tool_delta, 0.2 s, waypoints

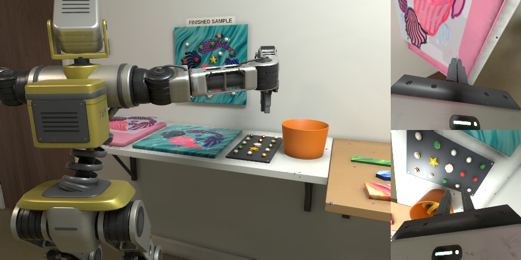R 265 265 1243, 0 100 0, -19 0 98, 24. L -506 346 1381, 23 82 53, -32 57 -75, 0. Base. Camera 416, -1 27 96, 100 2 0

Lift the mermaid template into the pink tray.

R500500500 L461499505501501501499 B500500500
